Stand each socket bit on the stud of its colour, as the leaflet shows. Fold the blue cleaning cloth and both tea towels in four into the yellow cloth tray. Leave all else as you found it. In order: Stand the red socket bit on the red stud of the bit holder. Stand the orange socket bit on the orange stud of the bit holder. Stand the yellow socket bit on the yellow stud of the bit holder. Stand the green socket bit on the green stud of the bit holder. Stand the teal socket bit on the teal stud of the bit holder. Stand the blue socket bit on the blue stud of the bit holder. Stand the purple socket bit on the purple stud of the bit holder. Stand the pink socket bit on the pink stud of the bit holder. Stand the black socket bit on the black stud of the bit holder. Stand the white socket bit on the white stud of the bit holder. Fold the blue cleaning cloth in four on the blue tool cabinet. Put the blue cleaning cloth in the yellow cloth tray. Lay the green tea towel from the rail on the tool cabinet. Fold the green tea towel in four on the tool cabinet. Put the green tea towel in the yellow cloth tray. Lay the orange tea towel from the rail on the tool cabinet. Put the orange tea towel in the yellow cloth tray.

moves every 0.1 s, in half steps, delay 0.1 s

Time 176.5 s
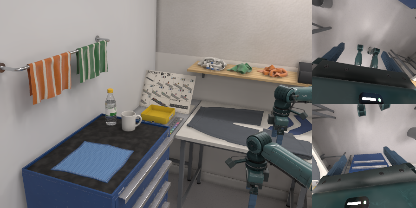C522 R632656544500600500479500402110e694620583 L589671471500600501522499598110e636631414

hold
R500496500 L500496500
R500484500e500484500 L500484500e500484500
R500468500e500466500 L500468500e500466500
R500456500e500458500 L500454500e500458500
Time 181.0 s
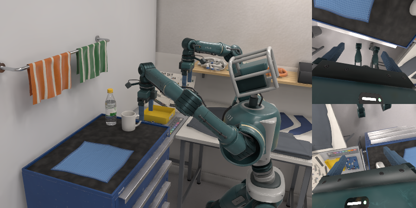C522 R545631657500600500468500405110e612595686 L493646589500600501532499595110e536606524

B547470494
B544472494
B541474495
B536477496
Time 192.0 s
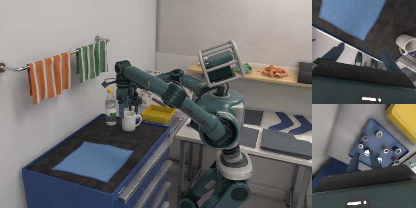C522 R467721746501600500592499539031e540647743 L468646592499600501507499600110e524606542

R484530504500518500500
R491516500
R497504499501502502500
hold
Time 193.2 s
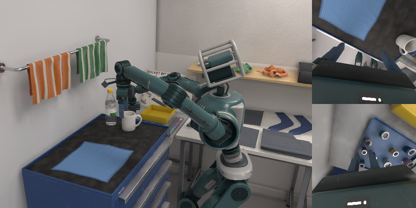C522 R465730747500600500596499528027e536652741 L468646592499600501507499600110e524606542

R500530500
R498522501e494504494
R500516500498502501500
R500508500
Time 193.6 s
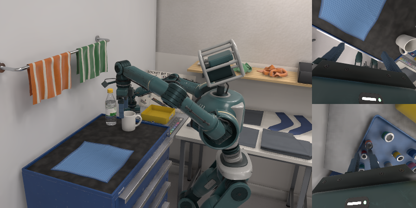C522 R465735747500600500596500528027e534654740 L468646592499600501507499600110e524606542

R501504502500500500500
hold
hold
R500500500500500500473
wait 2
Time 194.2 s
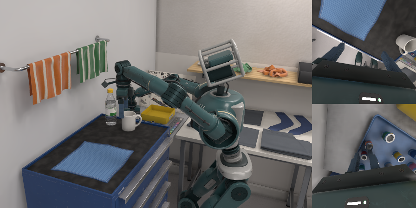C522 R465736747500600500596500528027e534654740 L468646592499600501507499600110e523605542

hold
hold
hold
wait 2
R502484499
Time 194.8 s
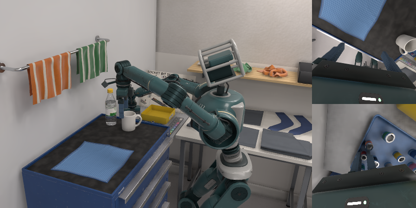C522 R465736747500600500596500528016e534654739 L468646592499600501507499600110e523605542

R504468498
R508454494
R514450488502502499500
R527458479502510499500
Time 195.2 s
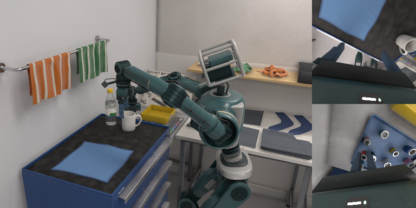C522 R466729746500600500596500528016e536651741 L468646592499600501507499600110e523605542

R539472468500518500500e545486528
R549486460500522500500e547494529
R553494455500522500500
R557496454499522498500
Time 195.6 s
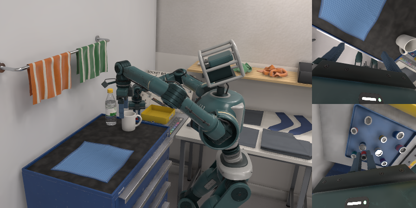C522 R475724739500600501599500514016e545647747 L468646592500600501507499600110e524606542

R559498453499522498500
R557500454499522498500
R558500451499524498500
R558498451500524500500e539516518
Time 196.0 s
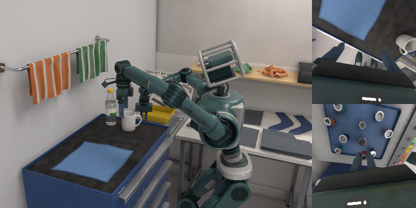C522 R488723728500600501600500497016e554647751 L468646592499600501507499600110e524606542

R559498453500522500500e535518515
R557500454497522499500e531506511
R556500452499522498500e525506509
R556504452499522498500e519506506
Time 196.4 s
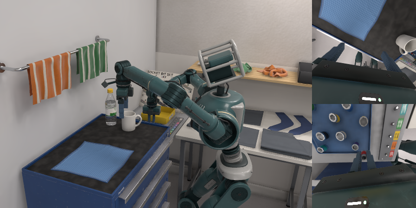C522 R500723717499600500598501480016e562649754 L468646592500600501507499600110e524606542

R556510452499522498500
R550518453500516500500
R544526456500510500500
R536526465
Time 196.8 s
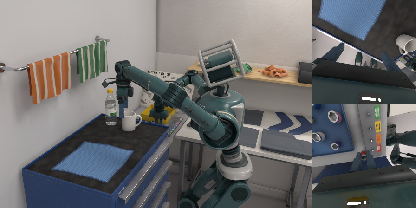C522 R512726706500600501594501466016e565651755 L468646592499600501507499600110e524606542

R525522475499502498500
R513512486
hold
hold
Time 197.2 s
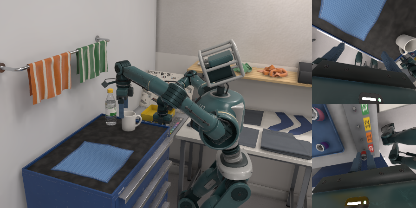C522 R517730702500600500594500465016e564652755 L468646592499600501507499600110e524606542

hold
R499502498
R499506498
R501508497
R501510497498502501500
R501512497
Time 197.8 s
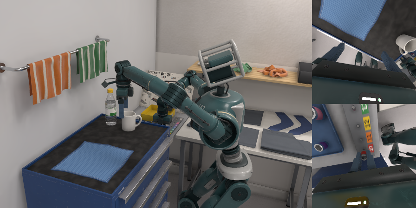C522 R517731702500600500594500465016e563652755 L468646592499600501507499600110e524606542

R502514499
R500514500
R499512498e498510501
R501512497e501514502
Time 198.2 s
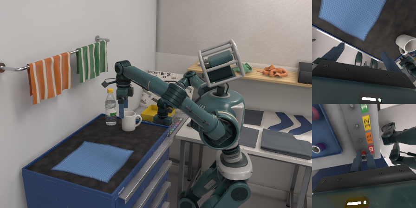C522 R517734702500600500593500464016e562653755 L468646592499600501507499600110e524606542

R501508497e500512500
hold
hold
R501506497
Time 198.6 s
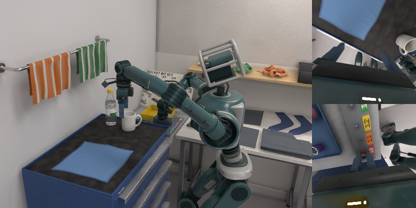C522 R517735702500600500593500464016e563655755 L468646592499600501507499600110e523606542

hold
R501508497
R501510497
R501512497
R501514497
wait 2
R501512497
R501508497
R501506497
R501504497
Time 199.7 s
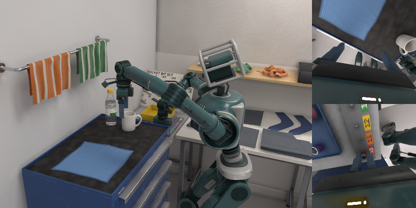C522 R517735702500600500593500464016e563655755 L469646592499600501507499600110e524606542

hold
hold
R501502497
R501500497
R501498497
R501496497
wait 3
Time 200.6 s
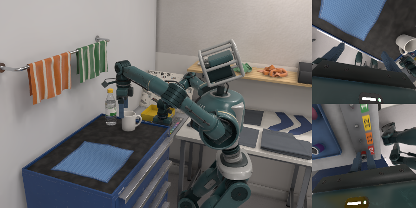C522 R517735702500600500593500464016e563655755 L468646592499600501507499600110e524606542

R501494497
R501488497
R501486497
R501488497
hold
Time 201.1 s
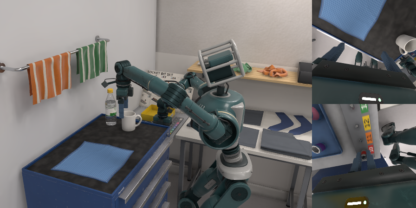C522 R517733701500600500593500464016e563655755 L468646592499600501507499600110e524606542

hold
R500504500
R500508500
R500510500
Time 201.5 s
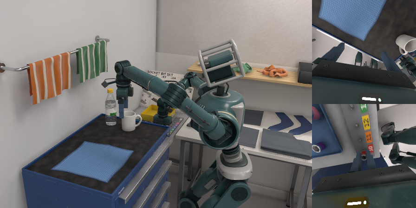C522 R517732701500600500593500464016e564655755 L468646592499600501507499600110e524606542

R499512498
R501512497
R501510497
R501508497
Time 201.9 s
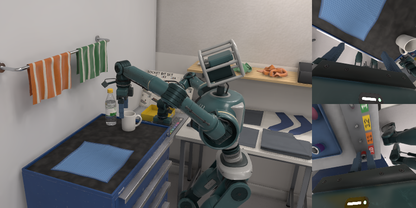C522 R516734702500600500593500464016e563655755 L468646592499600501507499600110e523606542

R501508497
R501512497
R501514497
R501518497
R501520497
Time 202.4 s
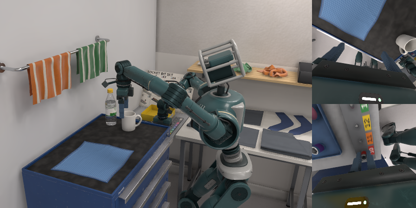C522 R516735702500600500593500464016e563655755 L469646592499600501507499600110e523606542

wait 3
R502514499
R502510499
R501504497
R501500497
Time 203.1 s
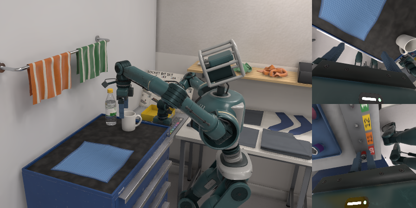C522 R516735701500600500593500464016e563655755 L469646592499600501507499600110e523606542

R501496497
R501492497
hold
hold
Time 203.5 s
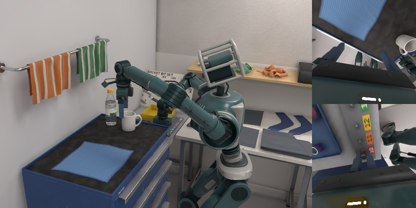C522 R516735701500600500593500464016e563655755 L468646592499600501507499600110e524606542

hold
R501502497
R501504497
R501506497
R501506497
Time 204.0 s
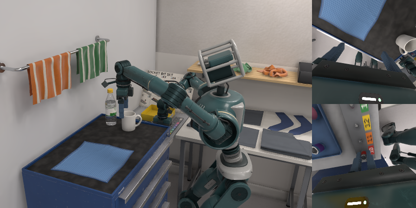C522 R517735701500600500593500464016e563655755 L468646592499600501507499600110e524606542

hold
hold
R501502497500500500513
hold
hold
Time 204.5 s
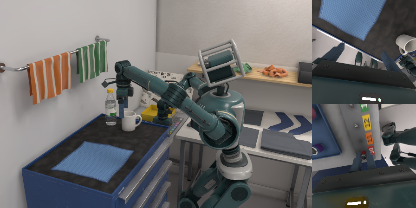C522 R517735701500600500593500464016e563655755 L468646592499600501507499600110e524606542

hold
hold
hold
R501482502
R499462503
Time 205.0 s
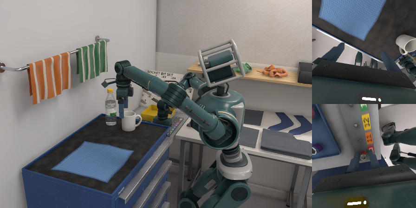C522 R517735701500600500593500464029e562656755 L468646592499600501507499600110e524606542

R490446507498498501500
R479444516
R463460536
R449482553
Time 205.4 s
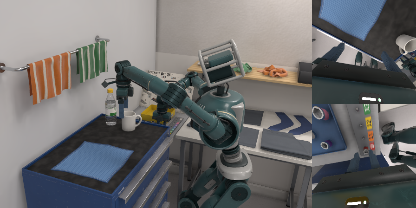C522 R514725703499600499594501465029e566654756 L468646592499600501507499600110e524606542

R445496562e494488497
R444502564e486492496
R442502565e484498495
R444504569
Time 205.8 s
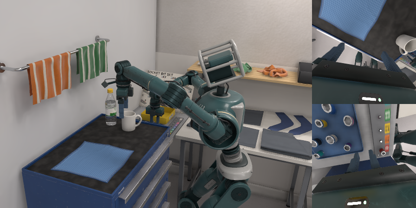C522 R503723716500600499594500465029e565652755 L468646592499600501507499600110e524606542

R443502567
R443502567
R443502567
R443502567
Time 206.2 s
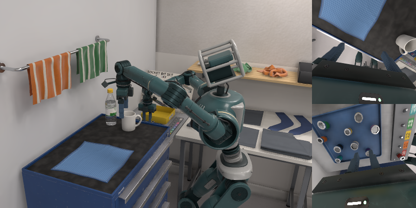C522 R490723731500600499594500465029e560652754 L468646592499600501507499600110e524606542

R444502564
R444502564
R443508563
R446514556
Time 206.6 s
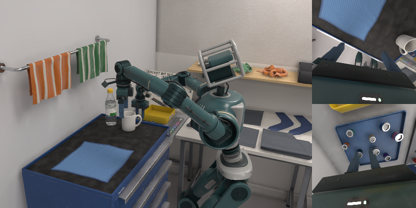C522 R478724746500600499594500465029e551652750 L468646592499600501507499600110e524606542

R457520539
R468522522
R482514509
hold
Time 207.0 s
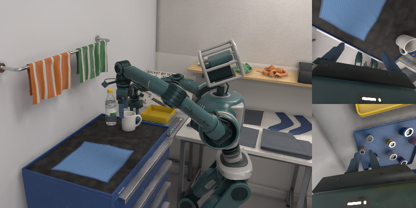C522 R468728755500600499594500465029e540655744 L468646592499600501507499600110e524606542

hold
hold
R500506500
R499512498
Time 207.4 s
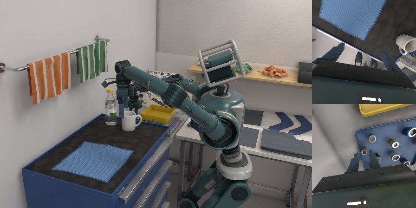C522 R467728755500600500594500465029e540656744 L468646592499600501507499600110e524606542

R499518498
R497522499
R497524499
R500524500
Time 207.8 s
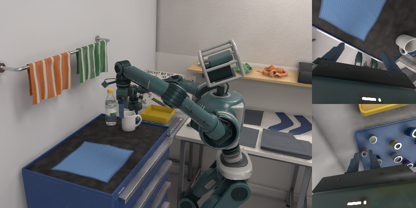C522 R467732755500600500594500465029e539657743 L468646592499600501507499600110e524606542

R500520500
R500514500
hold
R500502500
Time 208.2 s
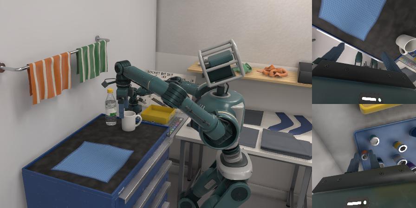C522 R467736755500600500594500465029e538660742 L468646592499600501507499600110e524606542

hold
hold
R500500500502500499471
hold
hold
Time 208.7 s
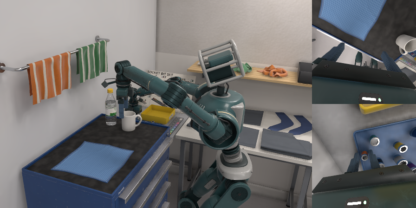C522 R467736755500600500594500465028e538660742 L468646592499600501507499600110e524606542

hold
hold
hold
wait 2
R500482500
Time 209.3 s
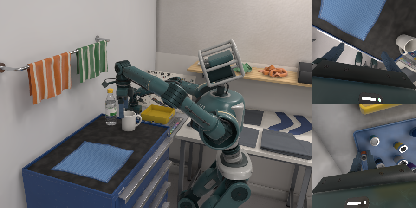C522 R467736755500600500594500465017e538660742 L468646592499600501507499600110e524606542

R502462499497502499500e507474505
R509446495
R519440490
R538456473
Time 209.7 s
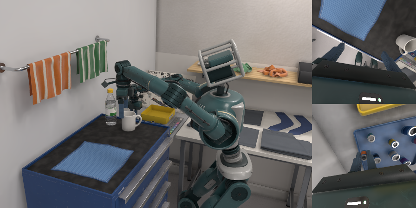C522 R468727754500600499593500464017e539655744 L468646592499600501507499600110e524606542

R552478458
R559494450
R564500445
R565502443
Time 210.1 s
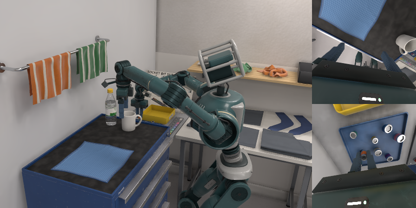C522 R480723745500600500593500464017e551651750 L468646592500600501507499600110e523606542

R563502444
R563502444
R564502441
R563502444
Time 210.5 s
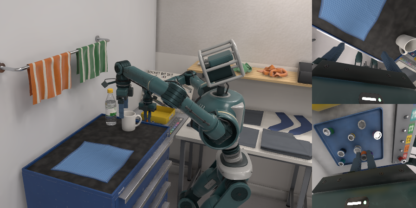C522 R494723732500600499593500464017e562652755 L468646592500600501507499600110e523606542

R563502444
R563502444
R563502444
R561508449
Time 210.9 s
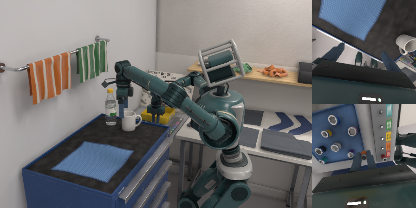C522 R508724719500600499593500464017e570654757 L468646592500600501507499600110e523606542

R557516454
R546524466
R531524481
R514514492
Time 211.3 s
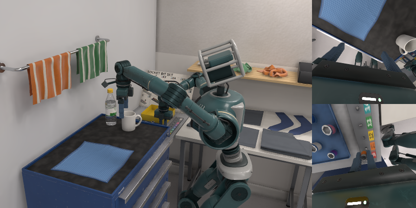C522 R519728710500600499593500464017e575655758 L468646592499600501507499600110e523606542

R504506498
hold
hold
R500502500
R501506502502498499500
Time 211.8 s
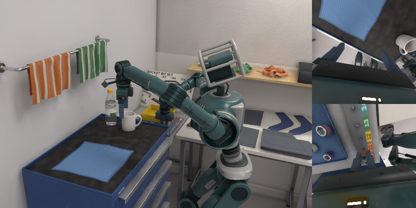C522 R520729710500600499593499464017e575656758 L468646592499600501507499600110e523606542

R501510502
R501514502
R501516502501500502500
R501516502
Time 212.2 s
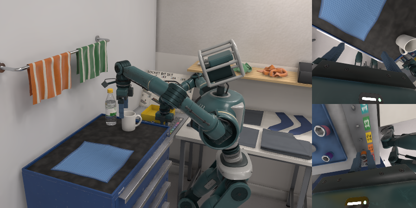C522 R520731710501600500594499465017e574656757 L468646592499600501507499600110e524606542

R500514500
R500514500
R500512500
R500508500
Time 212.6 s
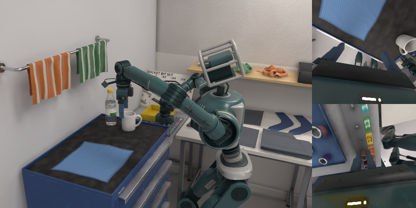C522 R520735710500600500594500465017e574657757 L468646592499600501507499600110e524606542

hold
hold
R500506500500500500512
hold
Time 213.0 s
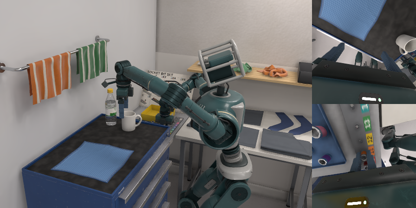C522 R520735710500600500594500465017e573657757 L469646592499600501507499600110e523606542

hold
hold
hold
hold
R498482501
